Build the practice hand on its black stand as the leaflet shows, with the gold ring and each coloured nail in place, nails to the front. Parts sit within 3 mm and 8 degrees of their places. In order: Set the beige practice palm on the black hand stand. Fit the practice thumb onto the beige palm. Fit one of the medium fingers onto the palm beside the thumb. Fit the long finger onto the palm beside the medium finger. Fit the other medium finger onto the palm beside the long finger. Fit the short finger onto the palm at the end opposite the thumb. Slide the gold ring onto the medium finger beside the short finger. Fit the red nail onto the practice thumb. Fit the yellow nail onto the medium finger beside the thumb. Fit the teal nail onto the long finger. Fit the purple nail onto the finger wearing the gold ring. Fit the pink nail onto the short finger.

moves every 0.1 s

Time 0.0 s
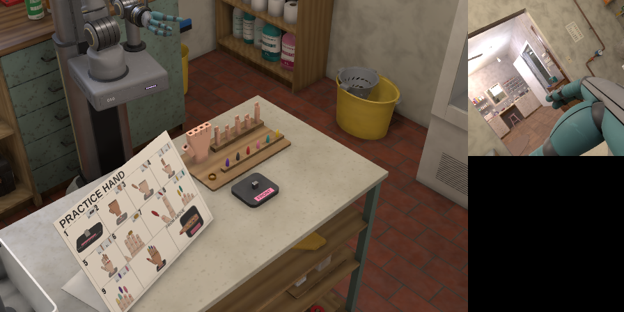C540 R455704638596507474475486404080t513490603i518589604m503590605e370690736

R500500499
R500497499
R500491499e500491500
R500481499e500482500
R500473499e500475500
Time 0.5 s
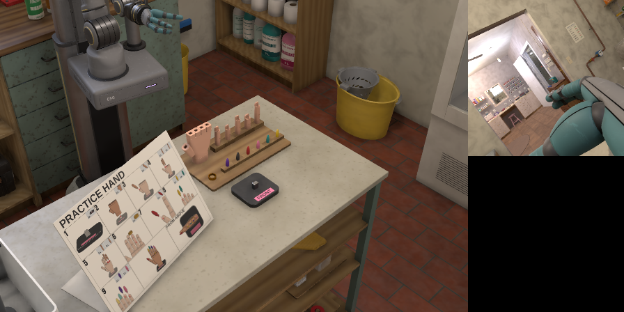C540 R455701638596507474475486404080t513490603i518589604m503590605e370688736

R500469499e499474501
R500470499e499474501
R500472499e499474500
R500474499e500474500
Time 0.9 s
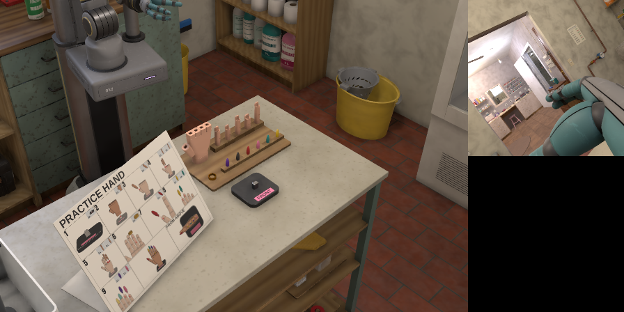C540 R455691639596507474475486404080t513490603i518589604m503590605e369679736

R500478499e501474499
R499486499e501479499
hold
hold
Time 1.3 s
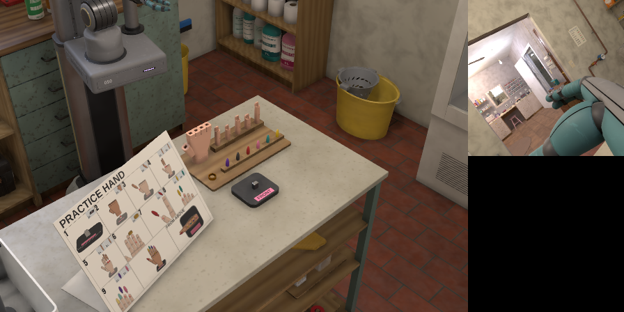C540 R454685639596507474475486404080t513490603i518589604m503590605e370672736

hold
hold
hold
B502499502
B511496508
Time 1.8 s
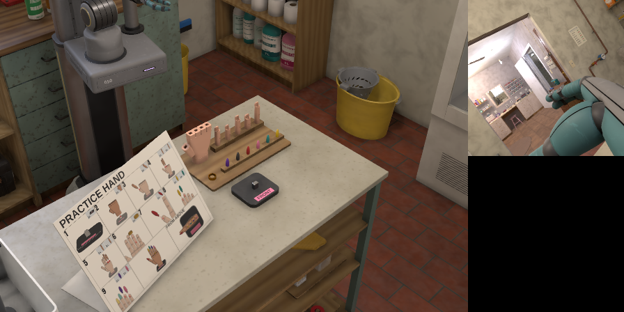C540 R455685639596507474476486404080t513490603i518589604m503590605e370672736

B526492518
B540487529
B551484536
B556482540
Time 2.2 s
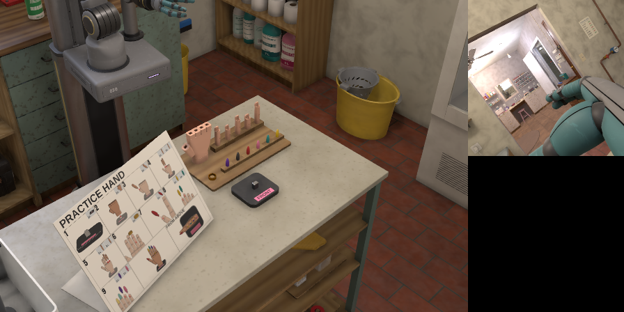C540 R465685630598507482483486403080t513490603i518589604m503590605e373672720

R500500499 B556483540
B551484537
B541487530
B528491520
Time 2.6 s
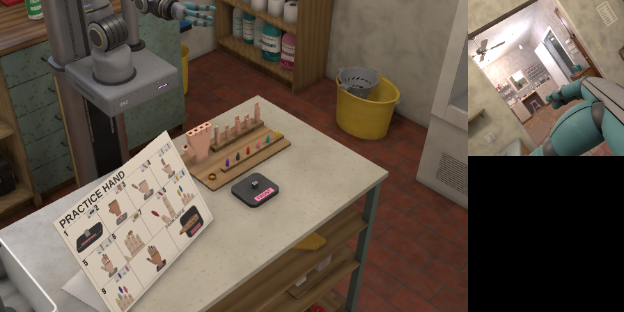C540 R483686617600507493494486401080t513490603i518589604m503590605e380672699

B513496509
hold
hold
hold
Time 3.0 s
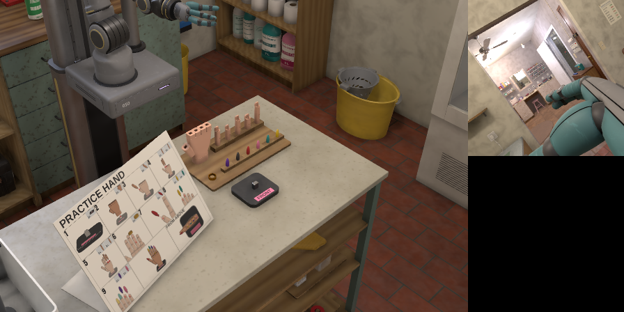C540 R484685617600507494494486401080t513490603i518589604m503590605e382672696

hold
hold
R504506501500499504500
R512522506499496513500
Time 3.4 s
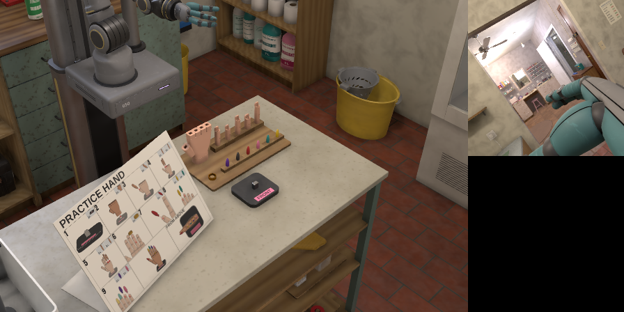C540 R484686617600507494495486401080t513490603i518589604m503590605e382672696

R522546513498492526500
R527572520496488542500
R523594525493484556500
R509608527489482567500
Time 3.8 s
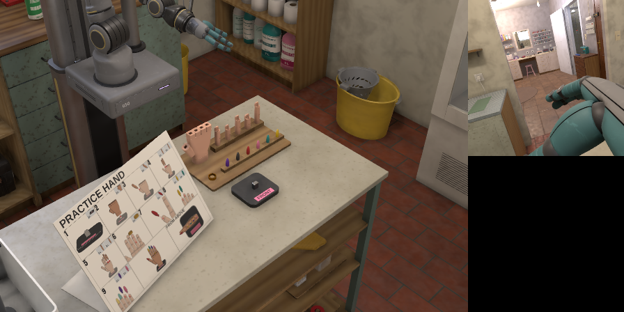C540 R492713625583556506518484403080t513490603i518589604m503590605e386670692

R491610523483481574500e529495478
R473600515478480577500e533497479
R462579503473481575500e534498479
R458554492470482569500
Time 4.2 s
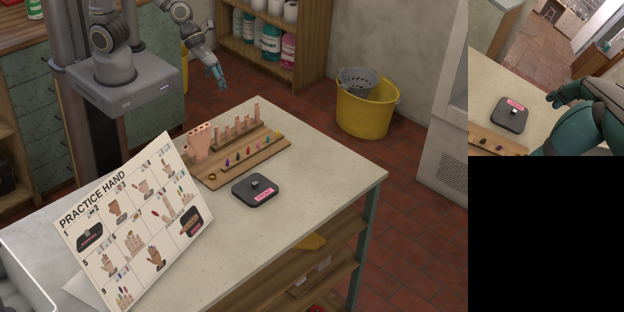C540 R481748629508600495551491415080t513490603i518589604m503590605e397669684

R462530486470485560500
R471511484472488548500
R481500486477491536500
R489496490485494522500
